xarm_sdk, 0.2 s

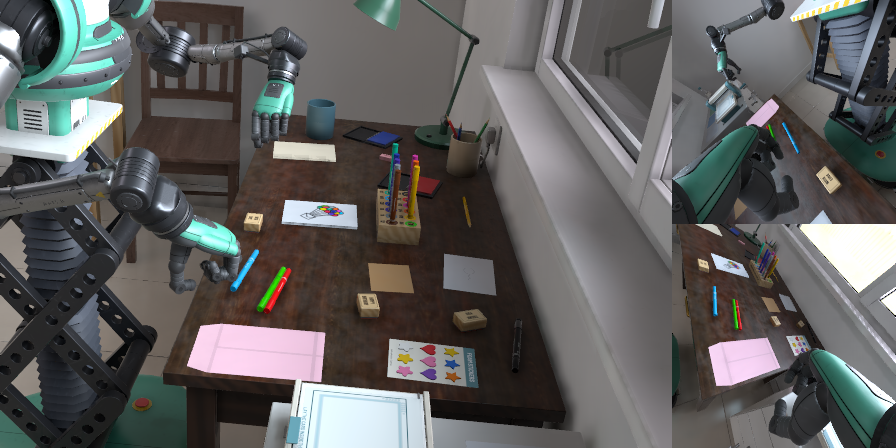R 348 -402 199, 0 0 -100, 76 65 0, 14, tips 18 26 107, 17 67 108, 7 44 74, -10 40 66, -21 39 60. L 349 187 197, 0 1 -100, 17 98 1, 14, tips 17 -26 106, 17 -67 108, 6 -43 74, -10 -40 66, -22 -39 59. Base. Camera 543 -1325 780, -2 90 -44, 100 6 8
right.set_servo_cartesian([348.4, -401.7, 199.3, -179.8, -0.1, 130.2])
right.set_gripper_position(128)
right.move_thumb(17.8, 26.2, 106.7)
right.move_index(17.5, 67.5, 108.0)
right.move_middle(6.7, 43.9, 74.4)
right.move_ring(-9.7, 40.3, 65.8)
right.move_little(-21.0, 39.1, 59.8)
left.set_servo_cartesian([348.6, 187.1, 196.9, 179.4, -0.2, 170.0])
left.set_gripper_position(124)
left.move_thumb(17.4, -26.4, 106.4)
left.move_index(17.2, -67.4, 108.0)
left.move_middle(6.0, -43.5, 74.3)
left.move_ring(-9.6, -40.3, 65.9)
left.move_little(-21.5, -38.8, 59.2)
base.move(0.0, 0.0, 0.0)

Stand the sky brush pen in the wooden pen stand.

right.set_servo_cartesian([347.5, -400.6, 200.1, -179.8, 0.0, 130.2])
right.move_thumb(17.7, 26.6, 106.7)
right.move_middle(6.7, 43.9, 74.5)
right.move_little(-20.8, 39.1, 60.0)
left.set_servo_cartesian([347.8, 188.2, 197.1, 179.5, -0.1, 170.0])
left.move_thumb(17.4, -26.3, 106.4)
left.move_index(17.0, -67.0, 108.1)
left.move_middle(5.7, -43.5, 74.0)
left.move_ring(-9.6, -40.3, 65.5)
left.move_little(-21.4, -38.8, 59.2)
base.move(0.4, -24.5, 0.0)
